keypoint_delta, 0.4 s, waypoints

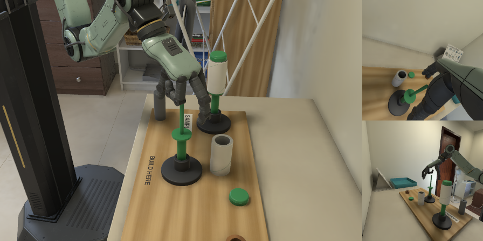R 3 417 676, -1 100 0, 74 1 -68, 115, tips 19 -13 147, 30 123 150, 8 125 150, -13 48 79. Camera 1448, 0 57 82, 100 0 0

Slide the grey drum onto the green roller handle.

R499457503515500486486500513t500515502i500490500m500490500r500500500
